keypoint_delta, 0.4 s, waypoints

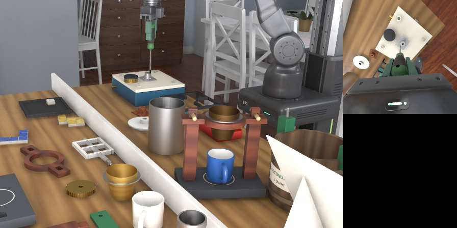R -66 371 1887, 0 100 0, 37 0 93, 33. Base. Camera 1403, 1 34 94, 100 -4 0

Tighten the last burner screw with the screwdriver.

R500518501511500531488500470 B500500500
